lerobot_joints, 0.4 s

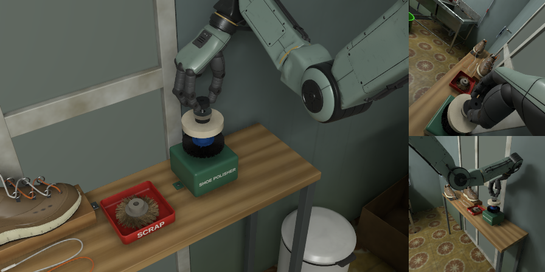R joints 11 32 76 39 -109 -85, 638 14 233, 0 0 -100, 6 100 0, 27, tips 20 32 149, 31 77 150, 8 78 150, -13 52 67. Torso joints 787. Camera -111 525 827, 65 -45 -61, -58 -82 -2
{"j1.pos": 10.9, "j2.pos": 31.6, "j3.pos": 76.1, "j4.pos": 39.0, "j5.pos": -108.7, "j6.pos": -85.0, "grip.pos": 23, "thumb_x.pos": 20.3, "thumb_y.pos": 32.0, "thumb_z.pos": 148.6, "index_x.pos": 30.9, "index_y.pos": 77.4, "index_z.pos": 150.1, "middle_x.pos": 8.0, "middle_y.pos": 78.3, "middle_z.pos": 149.8, "ring_x.pos": -13.4, "ring_y.pos": 52.1, "ring_z.pos": 67.4, "t1.pos": 786.7}

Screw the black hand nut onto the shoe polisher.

{"j1.pos": 10.9, "j2.pos": 31.4, "j3.pos": 75.6, "j4.pos": 38.8, "j5.pos": -108.2, "j6.pos": -85.4, "grip.pos": 10, "thumb_x.pos": 22.7, "thumb_y.pos": 49.1, "thumb_z.pos": 144.5, "index_x.pos": 29.6, "index_y.pos": 68.7, "index_z.pos": 147.8, "middle_x.pos": 7.4, "middle_y.pos": 70.0, "middle_z.pos": 147.0, "ring_x.pos": -13.3, "ring_y.pos": 52.1, "ring_z.pos": 67.5, "t1.pos": 786.7}
